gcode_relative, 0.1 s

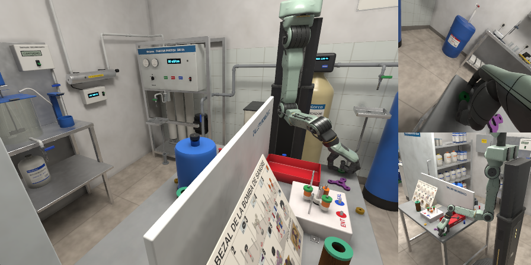R 365 298 4, 0 0 -100, 1 100 0, 12, tips 22 34 128, 23 78 131, 8 52 80, -13 49 71. Base. Camera 1379 107 576, -80 -46 -38, -48 88 -5

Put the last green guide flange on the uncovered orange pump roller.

G91 G1 X10.8 Y-2.0 Z10.3 A0.0 B0.0 C0.0 S0.0
